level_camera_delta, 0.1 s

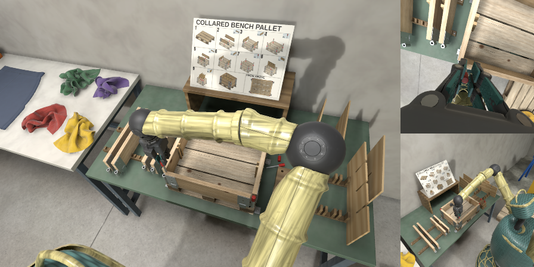R -232 786 491, 3 100 7, 94 0 -34, 14. Base. Camera 1062, -9 79 60, 99 11 0

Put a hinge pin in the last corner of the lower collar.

R485509506500500501496 B500500500
